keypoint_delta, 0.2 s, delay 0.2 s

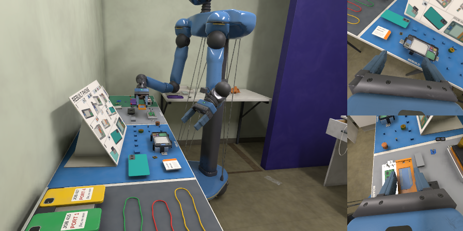R -190 363 1382, 13 64 -76, -98 0 -17, 47. L 91 319 935, -66 64 -38, -50 0 87, 94. Base. Camera 438, 1 29 96, 100 -4 0

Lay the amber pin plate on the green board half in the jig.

R506504516495501501515501502 L500500500 B500500500
